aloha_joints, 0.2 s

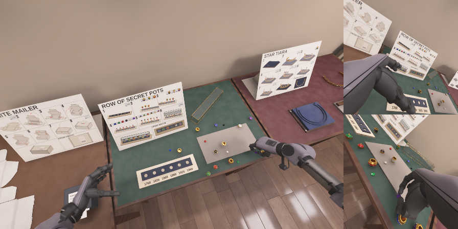R joints -24 55 88 85 -35 -48, 326 -530 38, -1 0 -100, 89 45 -1, 0, tips 15 34 109, 22 55 110, 5 44 65, -12 41 58, -27 39 53. L joints -26 23 135 51 -51 51, 368 170 237, 8 -90 -43, -95 -20 22, 96, tips 15 12 123, 26 -105 124, 5 -106 125, -16 -106 122, -40 -102 103. Torso joints 581. Base. Head -17 60. Camera 223 -20 877, 47 -15 -87, -30 -96 0
[-0.451, 0.399, 2.349, 0.897, -0.896, 0.896, 1.00, 0.015, 0.012, 0.123, 0.026, -0.105, 0.124, 0.005, -0.106, 0.125, -0.016, -0.106, 0.122, -0.040, -0.102, 0.103, -0.425, 0.953, 1.541, 1.477, -0.619, -0.843, 0.00, 0.015, 0.034, 0.109, 0.022, 0.055, 0.110, 0.005, 0.044, 0.065, -0.012, 0.041, 0.058, -0.027, 0.039, 0.053, 0.581, 0.000, 0.000, 0.000, -0.300, 1.050]

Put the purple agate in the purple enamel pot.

[-0.451, 0.399, 2.349, 0.896, -0.896, 0.896, 1.00, 0.015, 0.012, 0.123, 0.026, -0.105, 0.124, 0.005, -0.106, 0.125, -0.016, -0.106, 0.122, -0.040, -0.102, 0.103, -0.503, 0.925, 1.587, 1.076, -0.443, -0.239, 0.00, 0.016, 0.042, 0.105, 0.021, 0.048, 0.106, 0.005, 0.044, 0.063, -0.011, 0.041, 0.056, -0.027, 0.039, 0.052, 0.581, 0.000, 0.000, 0.000, -0.300, 1.051]
